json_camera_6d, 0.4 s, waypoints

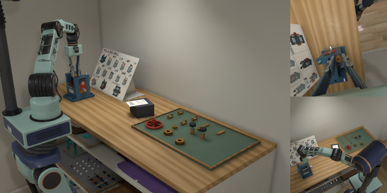R -446 -150 2179, 1 93 36, -75 25 -62, 24. Base. Camera 830, -1 -93 -36
{"arm": {"position": [-0.446, -0.150, 2.179], "rotation": [0.666, 0.262, -0.699, -0.746, 0.246, -0.618], "gripper": 0.024}, "base": [0.000, 0.000, 0.000]}

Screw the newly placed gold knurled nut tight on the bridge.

{"arm": {"position": [-0.447, -0.150, 2.180], "rotation": [0.336, 0.335, -0.880, -0.942, 0.129, -0.311], "gripper": 0.039}, "base": [0.000, 0.000, 0.000]}
